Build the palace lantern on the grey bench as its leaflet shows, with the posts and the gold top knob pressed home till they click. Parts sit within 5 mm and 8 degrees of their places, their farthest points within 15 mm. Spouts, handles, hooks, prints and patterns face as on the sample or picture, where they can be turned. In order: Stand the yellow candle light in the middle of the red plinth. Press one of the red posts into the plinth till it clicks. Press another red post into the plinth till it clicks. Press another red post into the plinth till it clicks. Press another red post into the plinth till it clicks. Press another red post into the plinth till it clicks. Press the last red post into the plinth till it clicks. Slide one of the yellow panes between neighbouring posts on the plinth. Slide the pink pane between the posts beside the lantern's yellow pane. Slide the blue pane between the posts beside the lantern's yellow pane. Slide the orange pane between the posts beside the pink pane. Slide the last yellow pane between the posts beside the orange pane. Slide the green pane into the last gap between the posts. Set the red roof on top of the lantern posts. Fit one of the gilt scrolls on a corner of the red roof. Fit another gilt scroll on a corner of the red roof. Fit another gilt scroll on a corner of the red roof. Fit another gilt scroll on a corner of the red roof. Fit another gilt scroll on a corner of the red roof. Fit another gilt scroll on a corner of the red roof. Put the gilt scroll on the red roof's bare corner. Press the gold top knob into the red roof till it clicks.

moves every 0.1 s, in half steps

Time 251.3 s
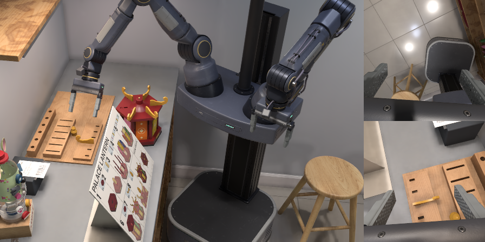C538 R416785611482578441404500530089e471677659 L582751545500600500418500557110e630662599

R502492502516534495500
R502496502516534493500
R502500500515534491500
R504504500515534491500
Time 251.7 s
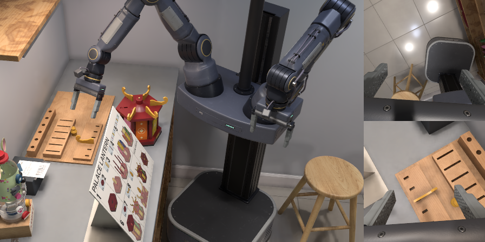C538 R416785611473586456415500553089e478673652 L582751545500600500418500557110e630662599

R504504502515534491500
R504506502515534491500
R504508502513536489500
R504508500511536487500e540526410
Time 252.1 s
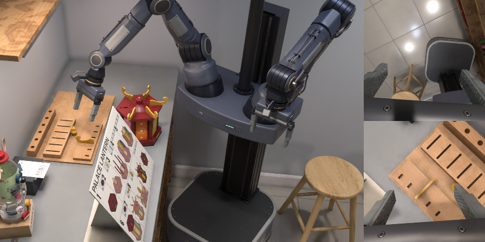C538 R417787611471592473432500573089e486675637 L582751545500600500418500557110e630662599

R506510500511536487500e537532414
R506512500511534487500e531536428
R506514502509534487500e524540435
R508514502509536485500
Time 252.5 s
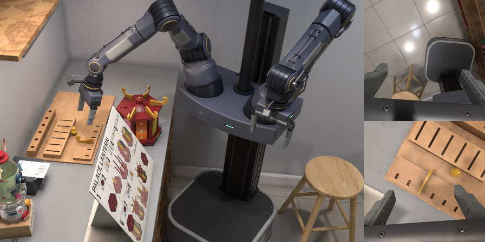C538 R418789611475596487454500589089e493682621 L582751545500600500418500557110e630662599

R508514500507534484500
R508518500505534484500
R508520500505534484500
R508522499505534482500
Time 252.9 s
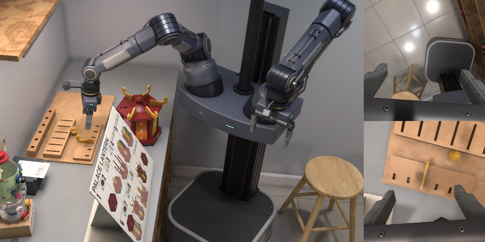C538 R420793610486599497478500598089e494691612 L582751545500600500418500557110e630662599

R508524499503534482500
R508526499501534484500
R508530499501532486500
R506538498499524488500
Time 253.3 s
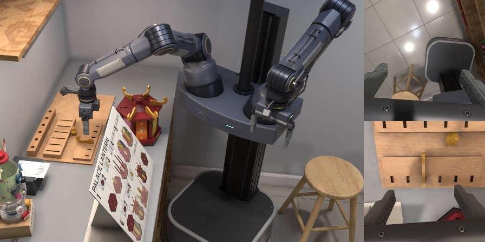C538 R421800610497600501502499600089e490699608 L582751545500600500418500557110e630662599

R504542500499516492500e479536489
R502534500498508496500
R502524500
R502512502500500500500
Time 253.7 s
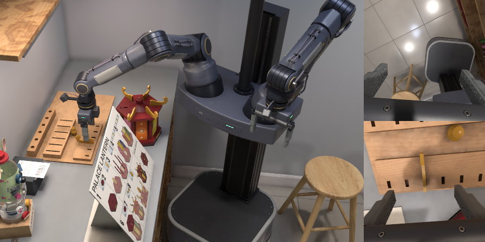C538 R421807609500600500508500600089e486704606 L582751545500600500418500557110e630662599

hold
hold
hold
R500508500500500500460
R500522500500500500460
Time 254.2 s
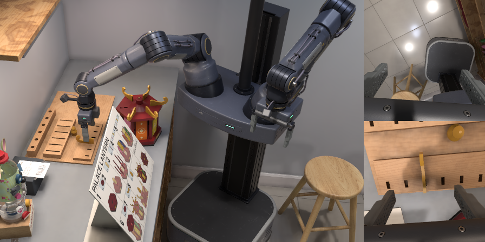C538 R421808609500600500507500600089e486705606 L582751545500600500418500557110e630662599

R500542502500500500460
R500552502
R500542502500500502460
R502526500498500502460
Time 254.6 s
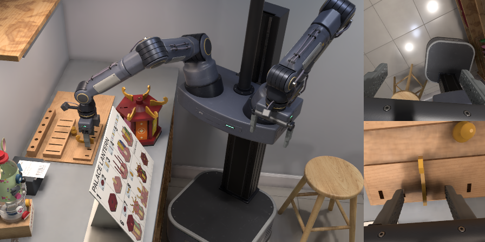C538 R421818609500600501508499600055e483711605 L582751545500600500418500557110e630662599

R502512502498500500460
R500504502500500500460
R500500500500500500464
hold
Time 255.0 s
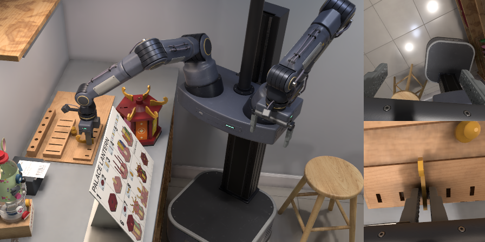C538 R421820609500600500508500600007e482712605 L582751545500600500418500557110e630662599

hold
hold
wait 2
R502486502e508498497
R502468502
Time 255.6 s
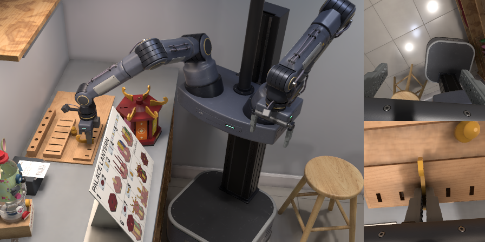C538 R421819609500600500508500600005e483711605 L582751545500600500418500557110e630662599

R502442502
R504420504500498500500
R513408509
R519406513500496500500e539444512
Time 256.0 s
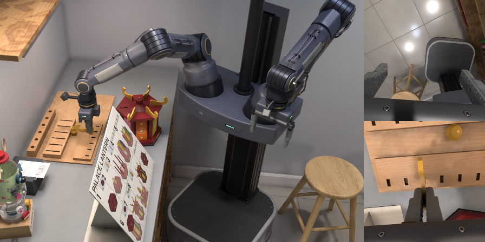C538 R422803610500600500507500600005e488701608 L582751545500600500418500557110e630662599

R529412518502492500500
R539424522502490500500
R550436531500490498500
R560446538500486498500
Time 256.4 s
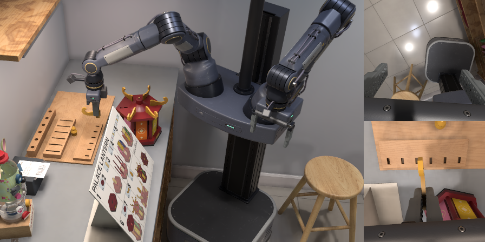C538 R431786615500600500500500600005e499687613 L582751545500600500418500557110e630662599

R569458542500484500500e558448532
R577468547500482500500e564450534
R579478549502482500500
R575488547502482500500
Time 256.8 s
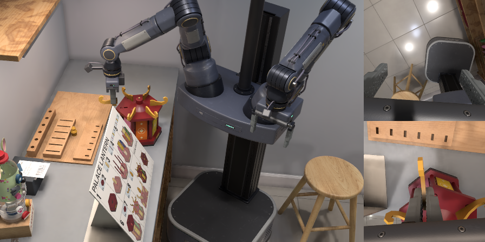C538 R447778625499600500486500599005e512676621 L582751545500600500418500557110e630662599

R554510533502486498500
R529530520
R511530509500498500500
R504518504
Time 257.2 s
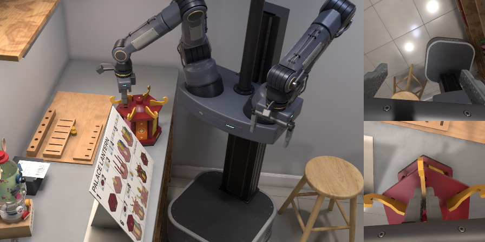C538 R455783629500600500480500598005e514673624 L582751545500600500418500557110e630662599

hold
R500500502
R500500502
hold
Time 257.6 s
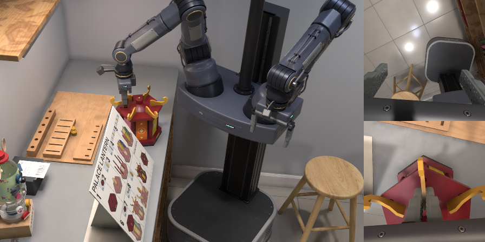C538 R455784629500600500480500598005e513673624 L582751545500600500418500557110e630662599

hold
hold
R500502502
R500506502
R500508502
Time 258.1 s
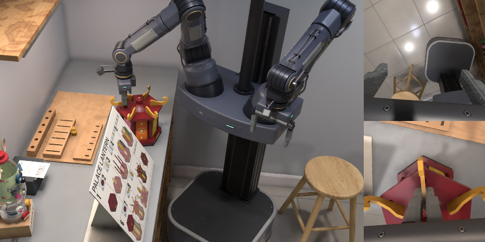C538 R455784629500600500480500598005e513673624 L582751545500600500418500557110e630662599

hold
R502502500
hold
R500500498
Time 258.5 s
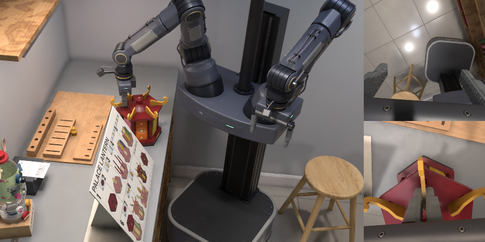C538 R455785629500600500480500598005e512674623 L582751545500600500418500557110e630662599

R500502498
hold
R502506502
R502510504
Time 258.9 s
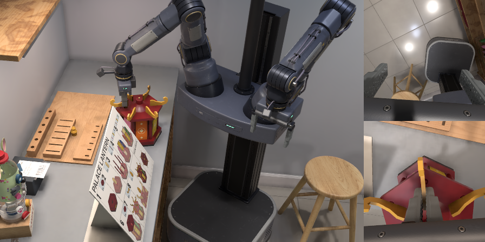C538 R455785629500600500480500598005e512674623 L582751545500600500418500557110e630662599

R500500502
hold
hold
R502500502
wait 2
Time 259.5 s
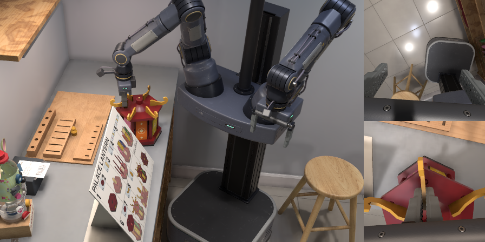C538 R455785629500600500480500598005e512674623 L582751545500600500418500557110e630662599

hold
R502498506
R501498508
R500500506
hold
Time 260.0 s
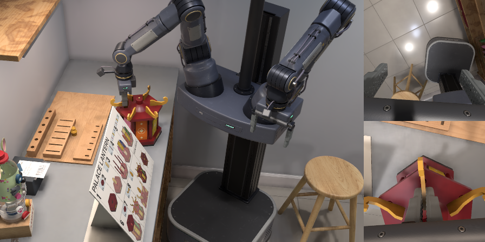C538 R455785630500600500480500598005e512674624 L582751545500600500418500557110e630662599

R500500500
R502502498
R502502498
R502502498
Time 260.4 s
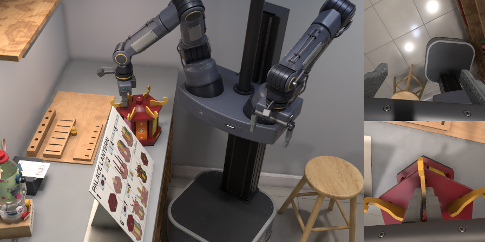C538 R455786629500600500480500598005e512674623 L582751545500600500418500557110e630662599

R500504500
R500506502
R500508504
R502510504
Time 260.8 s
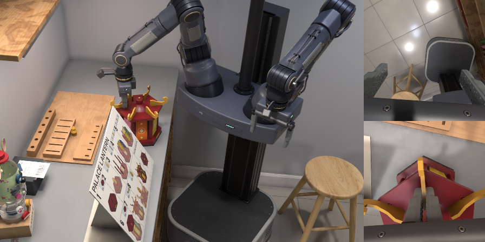C538 R455787629500600500480500598005e511674623 L582751545500600500418500557110e630662599

hold
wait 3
R500500502500500500517
hold
hold
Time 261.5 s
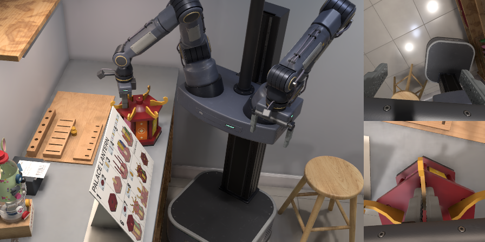C538 R455788629500600500480500598005e511674623 L582751545500600500418500557110e630662599

hold
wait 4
R502498502
hold
R500492502
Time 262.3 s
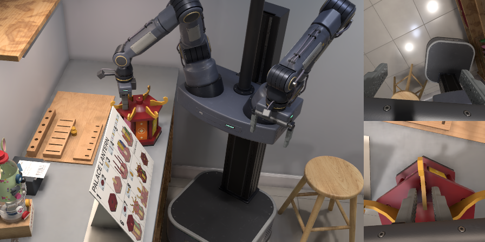C538 R455788629500600500480500598022e511674623 L582751545500600500418500557110e630662599

R500484502
R496470502500500500509
R488450501500498500500
R474442500500496500500
